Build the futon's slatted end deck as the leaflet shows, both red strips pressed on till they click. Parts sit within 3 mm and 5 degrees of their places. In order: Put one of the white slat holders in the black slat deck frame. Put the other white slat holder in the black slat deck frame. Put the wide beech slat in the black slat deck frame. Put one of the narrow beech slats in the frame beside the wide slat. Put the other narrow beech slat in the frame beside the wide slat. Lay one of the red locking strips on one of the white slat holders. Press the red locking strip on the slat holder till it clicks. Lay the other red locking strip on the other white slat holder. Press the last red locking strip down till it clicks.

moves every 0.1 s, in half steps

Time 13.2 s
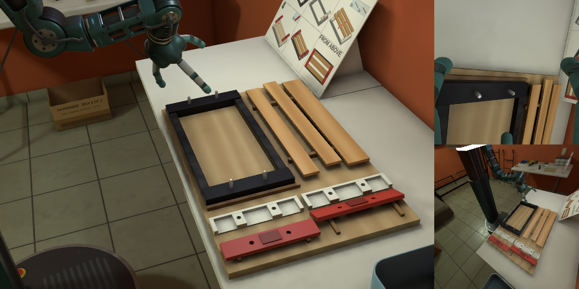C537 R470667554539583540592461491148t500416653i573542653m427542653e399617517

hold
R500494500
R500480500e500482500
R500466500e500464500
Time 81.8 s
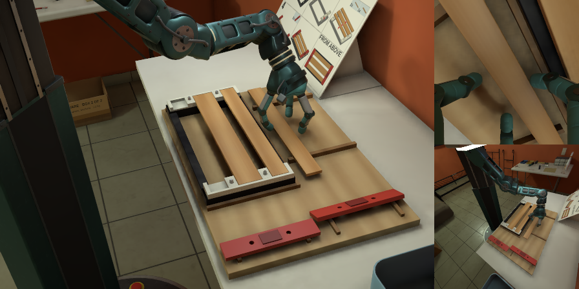C537 R530687520500600500427500569070t500455653i537521652m463521653e469610491

hold
R500502500
hold
hold
Ri490494501
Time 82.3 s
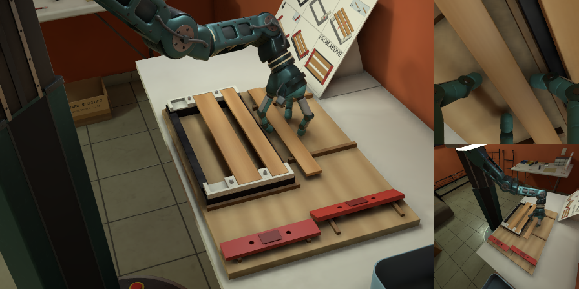C537 R530688520500600500427500569070t500455653i537521652m463521653e469610491

Ri487492501
Ri487492500
Ri486492498
Ri485491497
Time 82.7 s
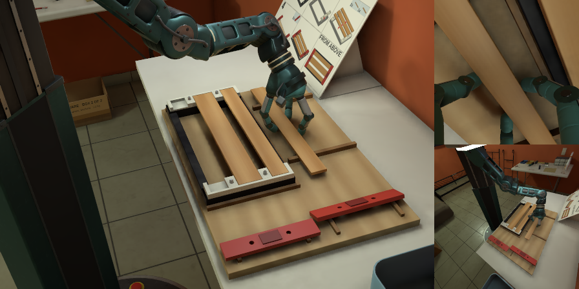C537 R530688520500600500427500569061t500455653i525515653m463521653e469610491

Rt500501500i484491495
Ri484491494
Rt500503500i485491493
Ri487492493
Rt500504500i489494494
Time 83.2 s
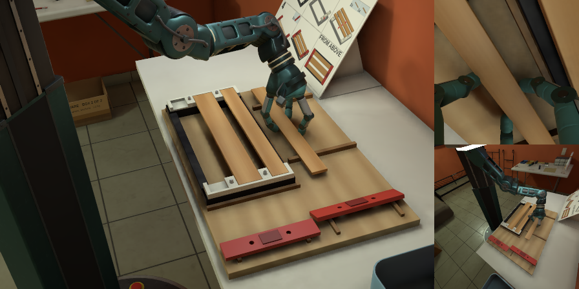C537 R530688520500600500427500569061t500455653i524514654m462522653e469610491

hold
hold
R500482500
R500462500
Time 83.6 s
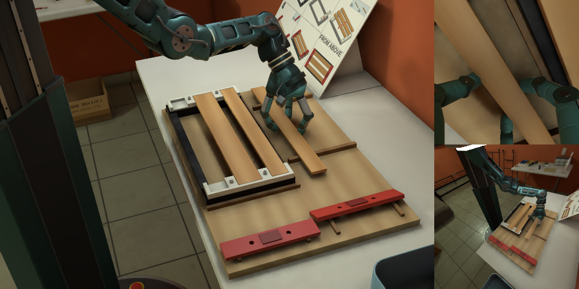C537 R530687520500600500427500569061t500456653i524514653m462522653e469610491

R500442500
R500434500
R500454500
R498484500
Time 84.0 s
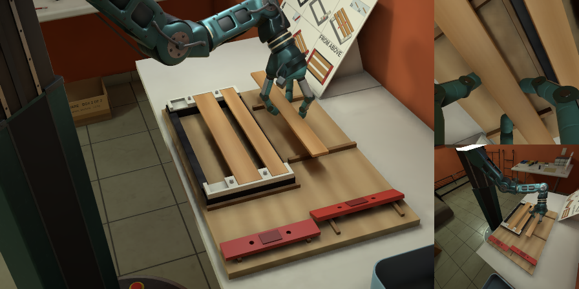C537 R530676520500600500427500569061t500456653i524514653m462522653e467612489

hold
hold
R481500495
R458498487
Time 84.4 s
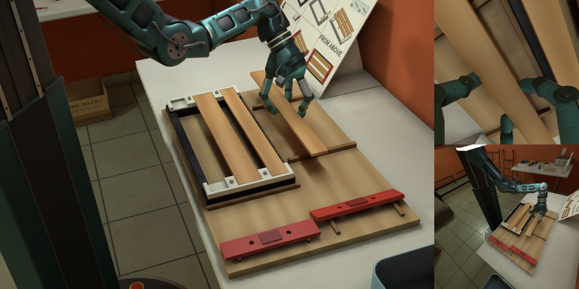C537 R528676520500600500427500569061t500456653i524514653m462522653e465613489

R435500480
R423500477
R411500476
R407500475
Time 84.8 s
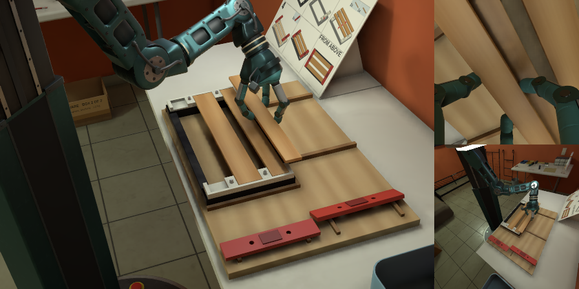C537 R512675515500600500427500569061t500456653i524514653m462522653e452622481

R404500472
R404500472
R406500472
R408502473
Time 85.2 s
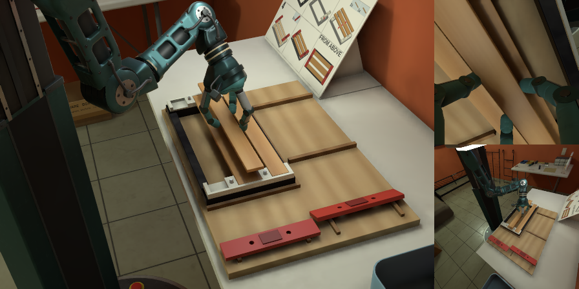C537 R492675509501600500427500569061t500456653i524514653m462522653e438627469

R416506475
R427512480500502502500
R450520486
R473526493
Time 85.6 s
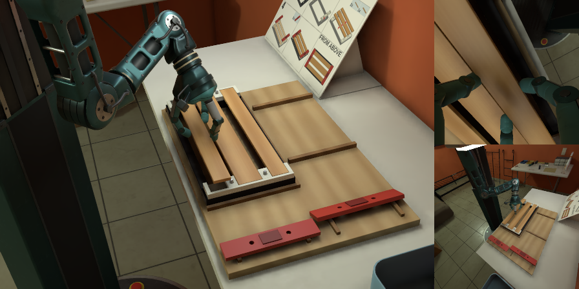C537 R477678504501600500428500569061t500456653i524514653m462522653e430629460

R490518498
hold
hold
hold
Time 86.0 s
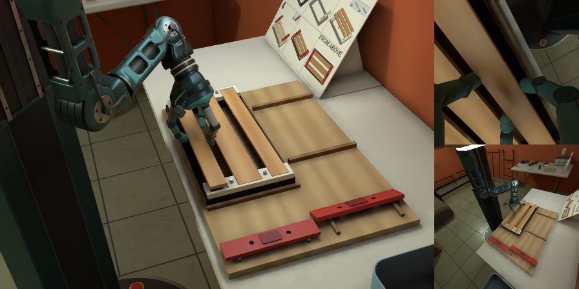C537 R475680504500600500428500569061t500456653i524514653m462522653e430629459

R499498496503500478500
R500500492508500459500
R500502494506498467500
R499506498502498484500
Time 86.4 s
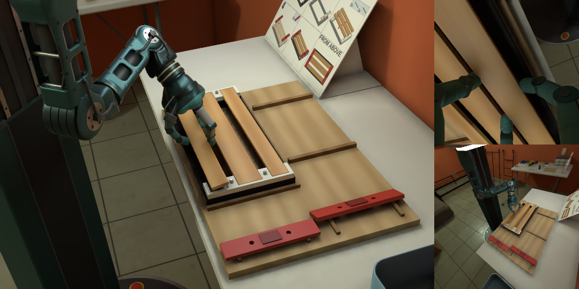C537 R476680503521598504429512569061t500456653i524514653m462522653e426628452

R498506508
R498504516
R499504512502500500500
R498506501504500501500
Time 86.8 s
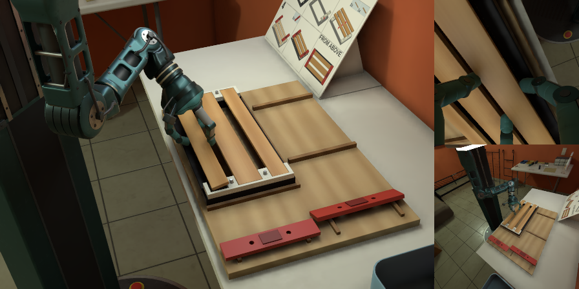C537 R476682504522598504429513569061t500455653i524514653m462522653e427629452

R495504497
R491504496501500504500
R497506497496500516500
R502508499494500525500
